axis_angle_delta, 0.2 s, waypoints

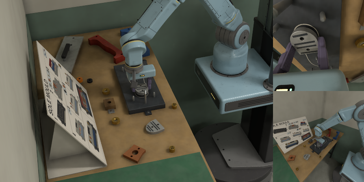R 528 174 46, 1 0 -100, 100 -2 1, 49. Base. Camera 808 1521 1106, -16 -77 -62, -97 24 -4

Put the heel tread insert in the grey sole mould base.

position: 0.0 0.0 -0.8; rotation: 0.03 0.03 1.00 0.9; gripper: 3.9
base: 0.0 0.0 0.0
